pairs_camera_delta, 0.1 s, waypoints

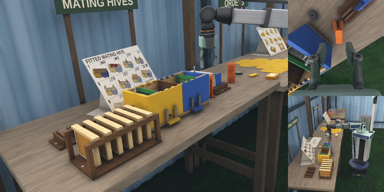R 305 -150 1135, 10 95 31, 100 -10 -1, 44. Camera 408, -10 -95 -31

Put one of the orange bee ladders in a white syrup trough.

position x=+9 y=+7 z=+7 rotation rx=-0.3 ry=-3.2 rz=-1.1
